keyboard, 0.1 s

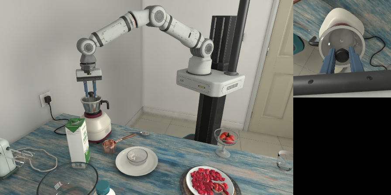R -267 347 859, -2 100 0, -95 -2 -31, 25. Camera 586, 0 39 92, 100 -1 0

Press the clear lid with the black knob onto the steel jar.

> r4 x25
